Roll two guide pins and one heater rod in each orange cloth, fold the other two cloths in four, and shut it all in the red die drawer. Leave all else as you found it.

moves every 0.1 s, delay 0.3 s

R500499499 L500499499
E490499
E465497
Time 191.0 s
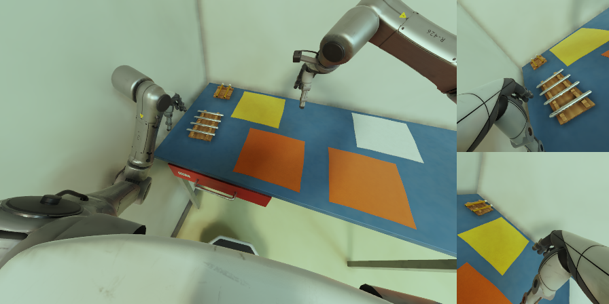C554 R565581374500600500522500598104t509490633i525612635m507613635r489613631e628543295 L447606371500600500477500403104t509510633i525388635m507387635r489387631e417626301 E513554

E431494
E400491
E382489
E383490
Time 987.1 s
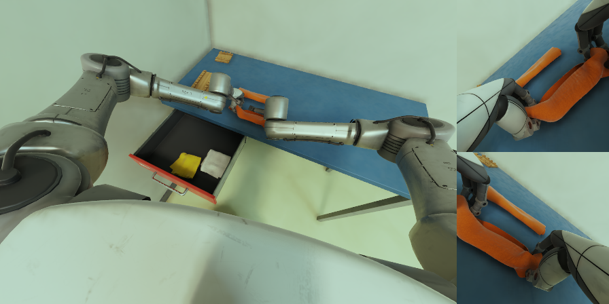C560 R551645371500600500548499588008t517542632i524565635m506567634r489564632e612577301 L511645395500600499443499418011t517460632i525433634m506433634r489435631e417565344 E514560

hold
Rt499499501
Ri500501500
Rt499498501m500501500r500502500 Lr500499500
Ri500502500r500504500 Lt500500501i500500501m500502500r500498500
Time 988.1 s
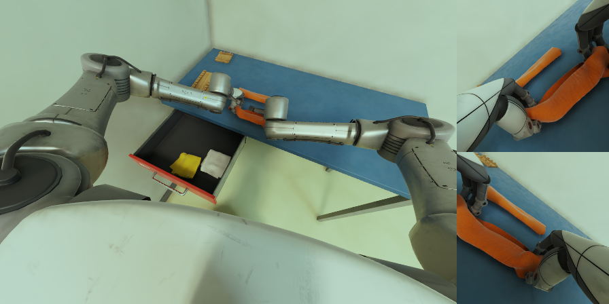C560 R551645371500600500548499588012t516538634i525566635m506566635r489563631e612577301 L511645395500600499443499418015t516464634i524433636m506434635r489435631e417565344 E514560

Rt506541473i496473487m499486494 Lt506458472i497525487m500514493
Rt506541473r500499500 Lt506459473
Rt506541473i496472486m500485493r500498500 Lt506460473m499514493r500501500
Rt506541473m500484493 Lt506460473i498526488m498515493
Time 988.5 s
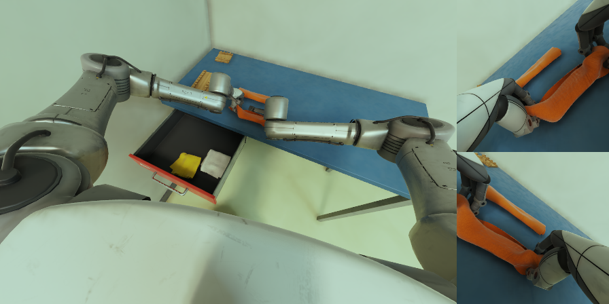C560 R551645371500600500548499588002t518545631i524563634m507564634r489561631e612577301 L511645395500600499443499418000t518454632i523438634m506438634r489439631e417565344 E514560

Rt506541473i495471486r500498500 Lt506459472i497527487r500502500
Rt506541472i496470485r500498500 Lt506459473m499516493
Rt506542472m498483492 Lt506459472i497528486r500502500
Rt506542472i495470485r500498500 Lt506460473m500515493
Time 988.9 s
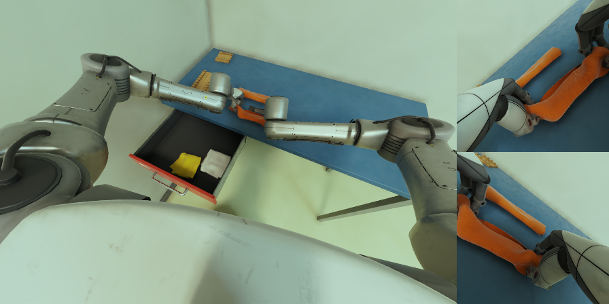C560 R551645371500600500548499588001t518547631i524564635m507564635r489560631e612577301 L511645395500600499443499418000t518453631i523438634m507438635r489441631e417565344 E514560

R500499499t506542472 L501499499t506460472r500502500
R500497499t506542472i495469485 L501497499t506460472
R500495499t506542471 L500495499t506460472i495529485
R500494499t506542471i495469484 L500494499t506460472
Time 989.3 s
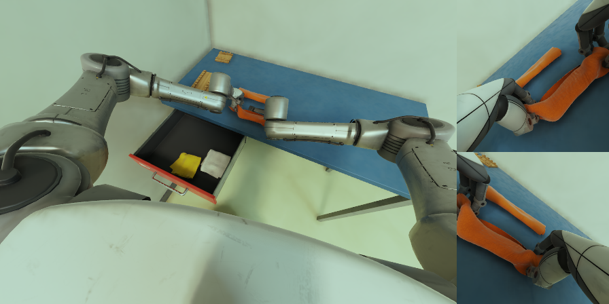C560 R551645371500600500548499588001t518547631i525564635m507564635r489559631e612577301 L511645395500600499443499418000t519451631i525437635m506440634r489443631e417565344 E514560

R500494499t506543471i495469484m498482492r500499500 L500494498t506460472
R500494498t506543471 L500494498t506461472
R500494498t506543471 L500494499t506461472
R500494499t506543472i495468484 L500493499t506461472
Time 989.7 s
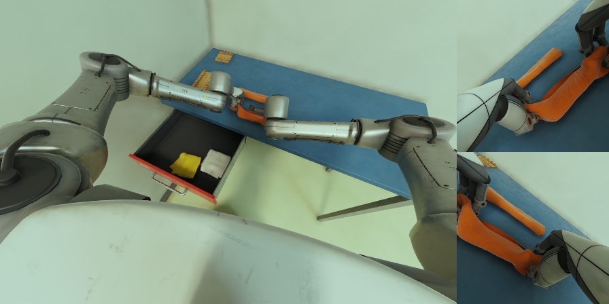C560 R551643371500600500548499588001t518547632i525564636m507564635r489558631e612576301 L511644395500600498443499418000t519450631i525437635m504443633r489444631e417564344 E514560

R500494499t506542472 L500493499t506461472
R500494499t506542471r500499500 L500494499t506461472
R500495499t506542471i495467483 L500495499t506461472
R500496499t506542471 Lt506461472
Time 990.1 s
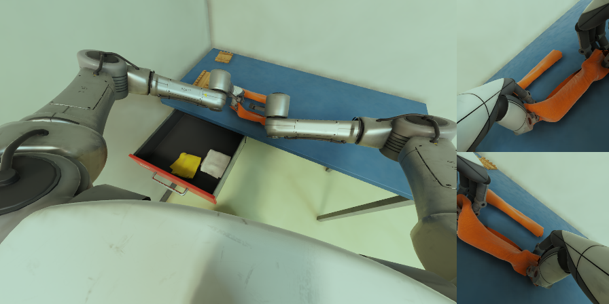C560 R551641371500600500548499588000t518548632i525564636m503562635r489557631e613575301 L511641395500600499443499418000t519449631i526437635m504444633r489444631e417563344 E514560

Rt506542471 Lt506461472
Rt506542471 L500498498t506461472
Rt506542471 Lt506461472
Rt506542471 Lt506461472
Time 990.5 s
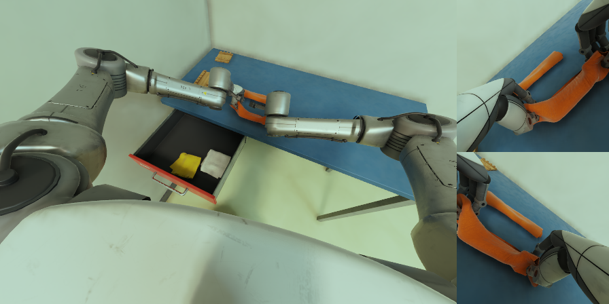C560 R551640371500600500548499588000t518548632i525565636m503562635r489556631e613574301 L511640395500600499443499418000t519449631i526437635m504444633r489444631e417562344 E514560

Rt506542471 Lt506461472
Rt506542471 Lt506461472
R499498499t506542471 Lt506461472
Rt506542471 Lt506461472
Rt506542471 Lt506461472
Rt506542471 Lt506461472
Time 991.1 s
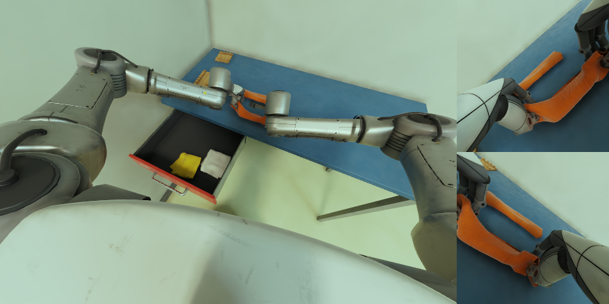C560 R551640371501600500548499588000t518548632i525565636m503562635r489556631e613574301 L511640395500600499443499418000t519449631i526437635m504444633r489444631e416562344 E514560

Rt506542471 L501498499t506461472
R501496498t506542471 L501496499t506461472
R501494498t506542471e500495502 L500494499t506461472
R500493499t506542471e500495502 L500493498t506461472
R499493499t506542471e499496502 L500492498t506461472
R500493499t506542471e500495502 L500492499t506461472
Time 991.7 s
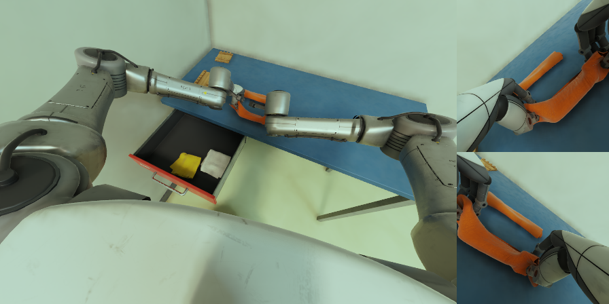C560 R551639371501600500548499587000t518548632i525565636m503562635r489556631e613573301 L511639395500600499443499418000t519449631i526437635m504444633r489444631e416561344 E514560

R500492499t506542471e500495502 L500492499t506461472
R500493498t506542471e500498501 L500493499t506461472
R500492498t506542471 L500492499t506461472
R500492499t506542471 L500492498t506461472
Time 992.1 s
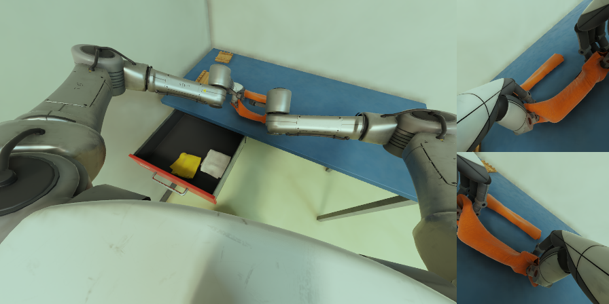C560 R550637371501600501548499588000t518548632i525565636m503562635r489556631e613572302 L511637395500600499443499418000t519449631i526437635m504444633r489444631e416560344 E514560

R500493499t506542471 L500493498t506461472
R501495499t506542471 L500495499t506461472
Rt506542471 Lt506461472
Rt506542471 Lt506461472
